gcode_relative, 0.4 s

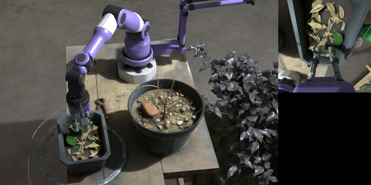R 350 -219 99, 0 0 -100, 21 -98 0, 23. Camera 1344 -163 1200, -71 9 -70, 12 99 1

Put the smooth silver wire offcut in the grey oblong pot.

G91 G1 X-3.3 Y1.4 Z26.7 A0.0 B0.0 C0.0 S69.5
